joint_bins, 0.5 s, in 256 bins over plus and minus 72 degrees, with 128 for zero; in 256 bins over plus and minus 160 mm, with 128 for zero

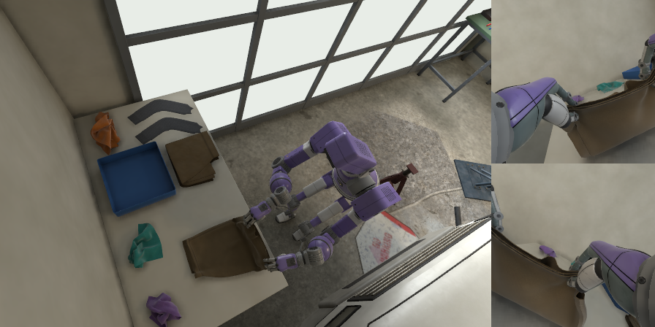R joints 64 12 -41 111 -12 -71 46, 614 -1 139, 57 14 -81, 82 1 57, 0, tips 14 41 124, 22 54 126, 4 56 125, -13 50 122. L joints 50 5 11 115 30 -65 -6, 613 192 137, 54 -31 -78, -82 2 -57, 0, tips 15 -45 123, 24 -56 126, 2 -52 125, -13 -47 122. Torso joints 368. Base. Camera 970 231 1469, -33 -36 -87, -88 45 15

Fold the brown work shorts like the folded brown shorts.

127 128 128 130 128 127 128 0 128 128 128 128 128 128 128 128 128 128 128 128 127 128 128 130 128 127 129 2 128 128 128 128 128 128 128 128 128 128 128 128 128 226 140 128
